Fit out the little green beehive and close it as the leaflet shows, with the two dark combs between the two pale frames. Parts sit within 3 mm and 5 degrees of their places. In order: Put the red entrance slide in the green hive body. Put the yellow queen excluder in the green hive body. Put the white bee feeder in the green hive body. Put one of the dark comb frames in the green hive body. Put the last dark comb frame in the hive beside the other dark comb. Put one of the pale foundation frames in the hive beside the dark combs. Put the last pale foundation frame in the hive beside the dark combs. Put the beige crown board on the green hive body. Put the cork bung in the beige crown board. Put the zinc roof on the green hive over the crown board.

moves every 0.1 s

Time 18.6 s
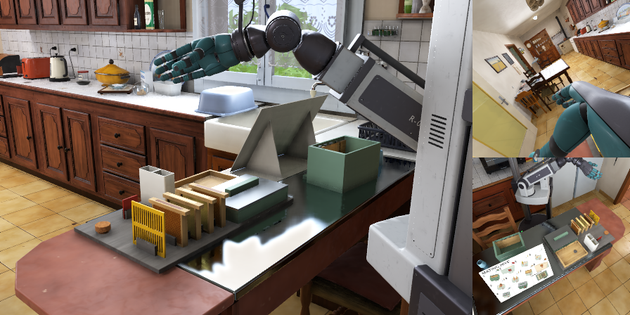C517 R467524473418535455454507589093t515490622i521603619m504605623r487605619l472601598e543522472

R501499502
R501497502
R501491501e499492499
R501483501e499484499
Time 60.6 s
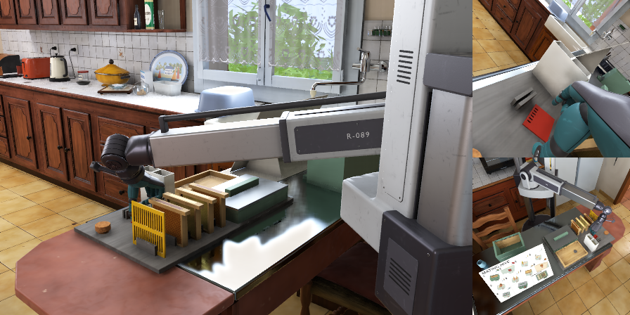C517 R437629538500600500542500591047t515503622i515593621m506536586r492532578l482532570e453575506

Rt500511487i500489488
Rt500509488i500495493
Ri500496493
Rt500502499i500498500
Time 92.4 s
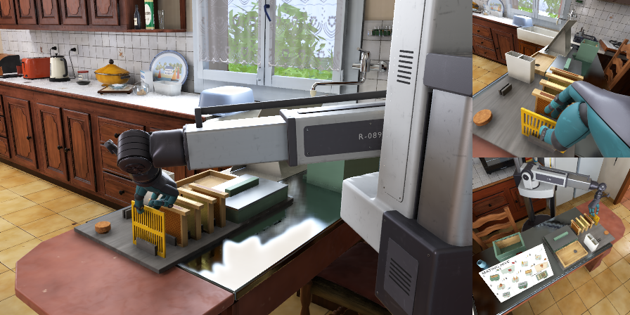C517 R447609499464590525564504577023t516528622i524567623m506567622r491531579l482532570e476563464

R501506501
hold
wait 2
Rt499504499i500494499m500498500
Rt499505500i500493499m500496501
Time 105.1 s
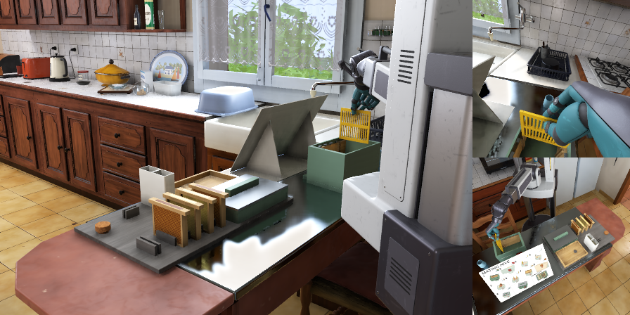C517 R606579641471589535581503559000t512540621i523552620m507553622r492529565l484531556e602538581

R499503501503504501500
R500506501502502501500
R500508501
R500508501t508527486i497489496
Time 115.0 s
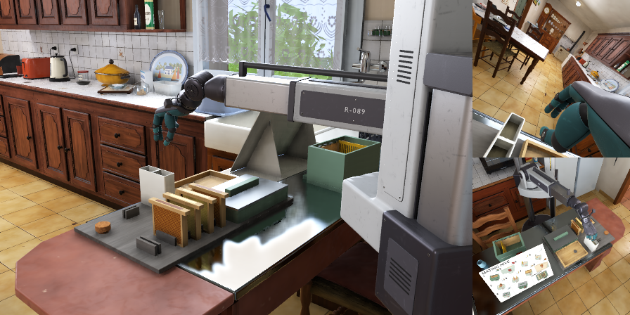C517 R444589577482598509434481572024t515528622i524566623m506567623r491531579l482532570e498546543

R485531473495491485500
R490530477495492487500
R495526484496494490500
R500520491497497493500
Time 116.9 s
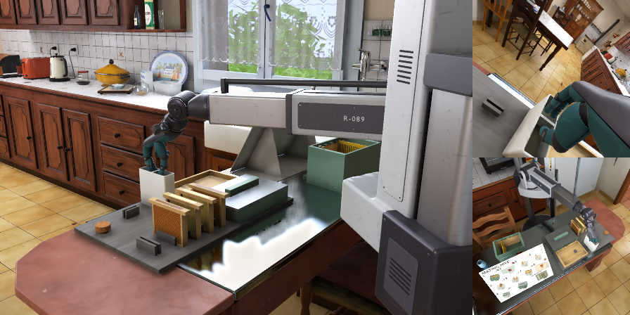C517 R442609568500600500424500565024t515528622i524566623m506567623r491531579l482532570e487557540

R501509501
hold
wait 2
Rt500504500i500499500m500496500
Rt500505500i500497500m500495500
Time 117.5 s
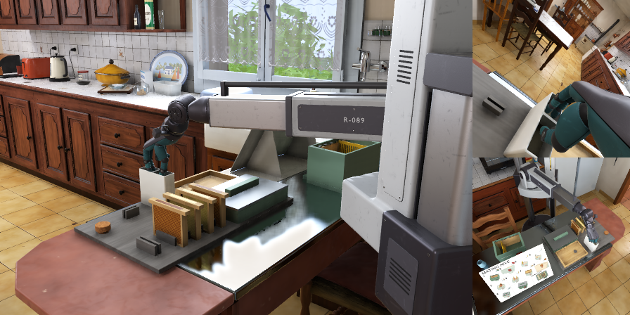C517 R442610568500600500424500565022t515529622i524566623m507566623r491531579l482532570e487559540

Rm500495500
Rt500504500i500497500m500494500
Rt500504500i500497500m500494500
Rt500504500i500497500m500494500
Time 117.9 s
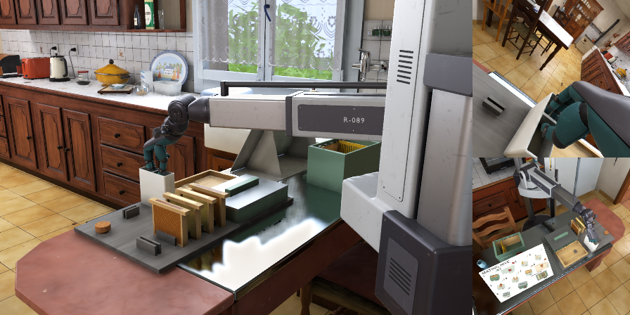C517 R442610568500600500424500565013t515534622i524563623m507560623r491531579l482532570e487559540

Rt500504500i500497500m500494500
Rt500503500i500497499m500494499
Rt500504500i500496499m500494499
R501500501t500504500m499499499
Rt500499500i500501500
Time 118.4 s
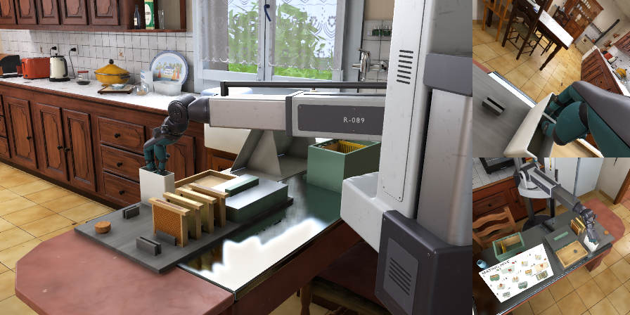C517 R442610568500600500424500565003t515538622i524557622m507556624r491531579l482532570e487559540

hold
hold
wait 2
Rt502515494i499498499m500492496r500500498l501500499
Rt504529485i498490497m499485492r500499496l501499496
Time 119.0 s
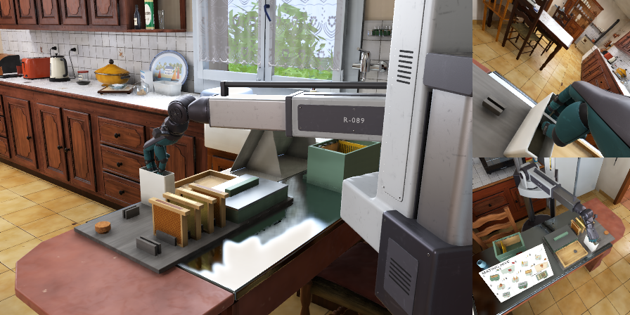C517 R442610568500600500424500565004t515538621i524559622m506556623r491531578l482532570e487559540

Rt505533481i498487496m499482490l502499496
Rt504527485i498491497m498483491r500499496l502499496
Rt504529483i498489496m499481489r500499496l502500496
Rt505532480i498487495m499479488r500499496l501499496
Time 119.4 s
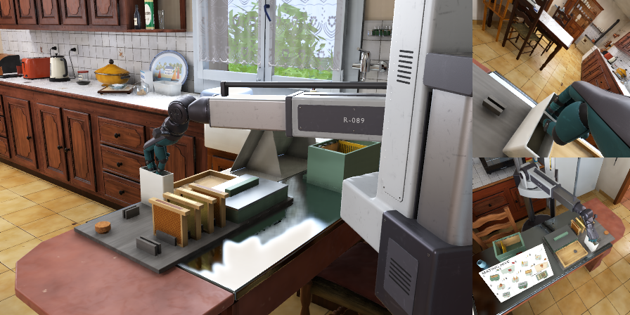C517 R442610568500600500424500565000t516541620i523556621m506555623r491530575l483531565e487559540

Rt503526485i499491497m498483490r500499496l501499496
Rt504527484m499482490r500499496l500499496
R501495501t505532480i498488495m498480488r500499496
R500488501t505534478i498486494m498479487r500499496l500500498
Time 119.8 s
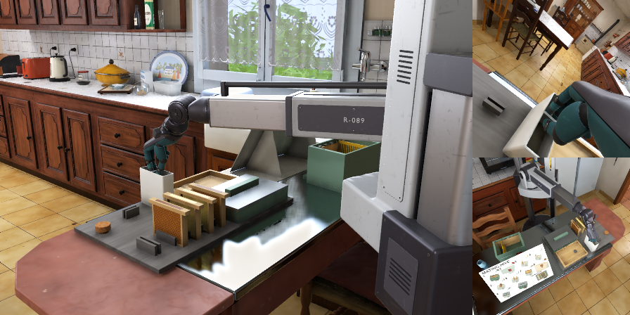C517 R442610568500600500424500565000t516542620i523557621m506554623r492529570l484530560e487559540

R500480501t505535478i497484494m498478487r500499496l500501498
R501476501t504534478r500500496
R501476501r500500496l500501499
R501481501i500481492
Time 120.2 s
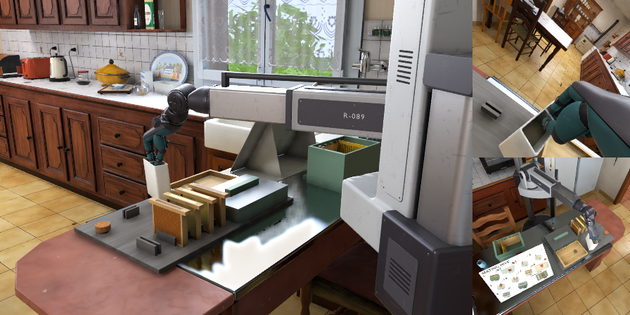C517 R442602568500600500424500565000t517543620i520559622m507553622r492528566l483531557e487552540

R501487501t502533478i500480492m498481488r500500497
hold
Rt502534478i495485494m497479486
Ri500482493m498479487r500501498
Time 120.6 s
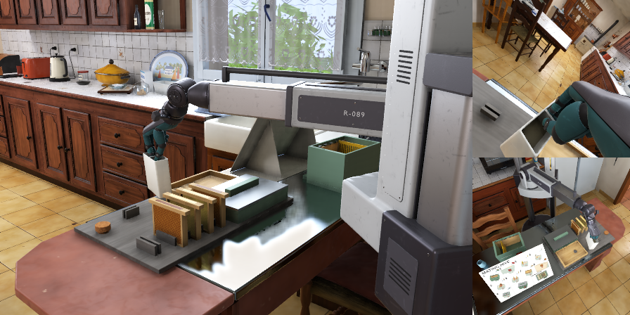C517 R442599568500600500424500565000t517542621i519558622m506552622r492528565l483531556e487550540

Rt502533478i501480492m499481488
R500493501
R500485501t501533478i499481492m498481488
R501480501t501534478i495485494
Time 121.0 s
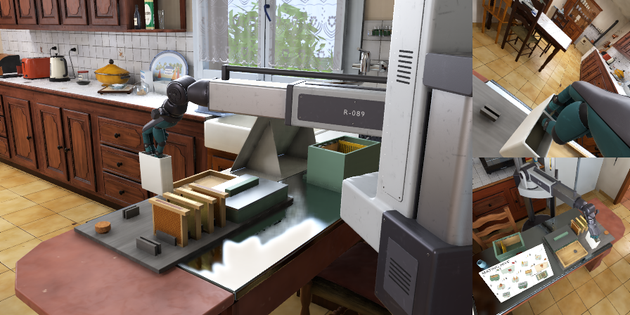C517 R441597568500600500424500565000t517541621i527555621m506554623r492529564l483531556e487548540

R501481501i494487495m498479487
R501487501i494490496
R501493501i497485494
hold
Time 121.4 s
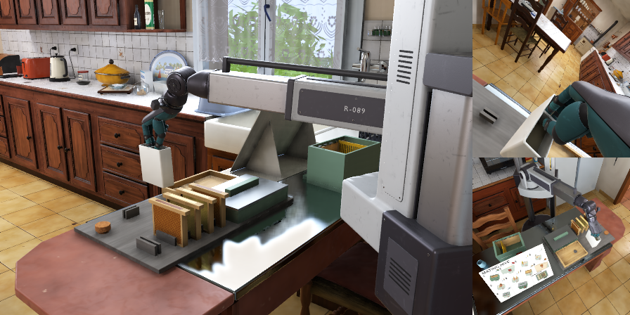C517 R442592568500600500424500565000t516542621i524557621m506554623r492529564l483531556e487543540

R501498501
hold
B499503500
B495510500
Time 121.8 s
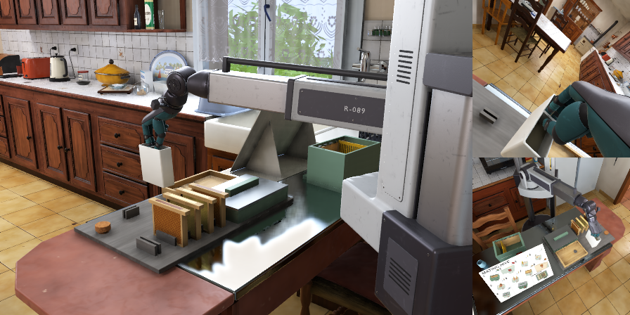C517 R441591568500600500424500565000t516542621i524557621m506554623r492529564l483531556e487543540

B489521500
B485529500
B482534500
B483534500
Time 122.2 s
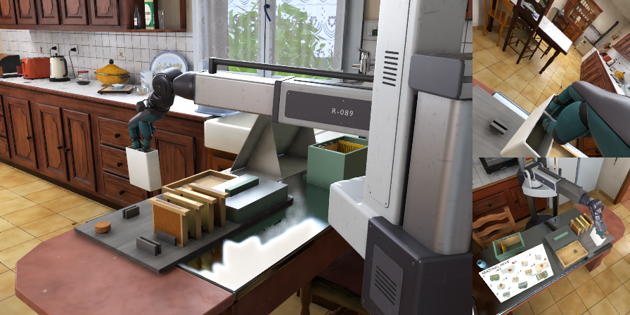C517 R432592560500600500424500565000t516542621i524557621m506554623r492529564l483531556e477543532

B486528500
B490519500
hold
Rt502533479
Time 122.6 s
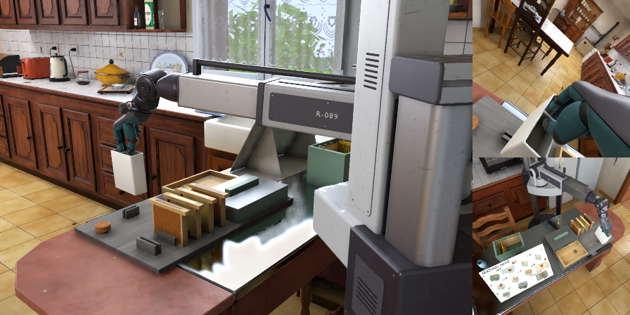C517 R424591553500600500424500565000t516542621i524557621m506554623r492529564l483531556e471543526

hold
hold
hold
hold
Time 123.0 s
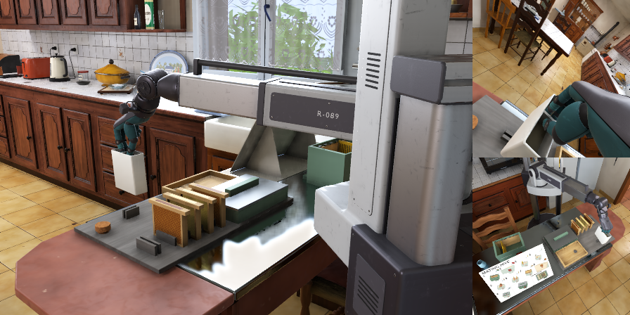C517 R425592554500600500424500565000t516542621i524557621m506554623r492529564l483531556e470543526

hold
R503497502
R511494505500504500500
R522491510500508500500
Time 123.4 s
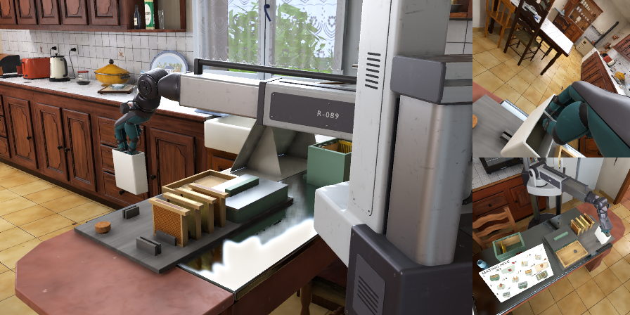C517 R426591554500600500425500566000t516542621i524557621m506554623r492529564l483531556e471543527

R536489516500513500500
R545489520500516500500
R550489522500517500500
R551489524500518500500
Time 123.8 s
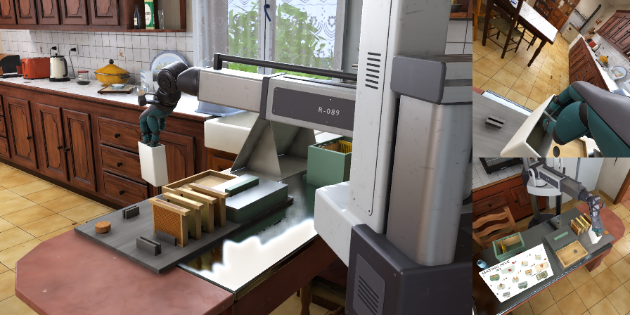C517 R443587562499600500441500580000t516542621i524557621m506554623r492529564l483531556e484540528

R552490524500518500500
R552491524500518500500t502533480i496483493
R553491524501519500500
R552491523501519500500
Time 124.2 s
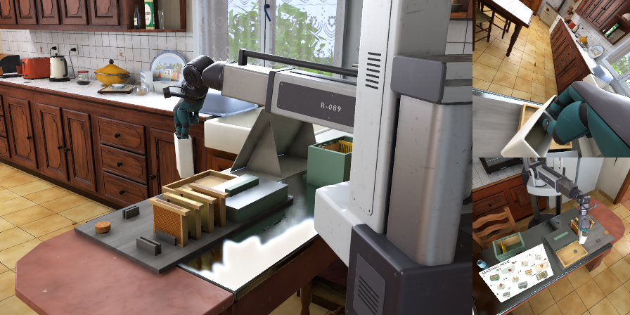C517 R465584571498600500464499593000t516542621i520557621m506553623r492529564l483531556e499537531

R552491523500518500500i500481493
R553492523500518499500
R552492523501518499500
R552492523501519499500t500533480i502480492m498481488
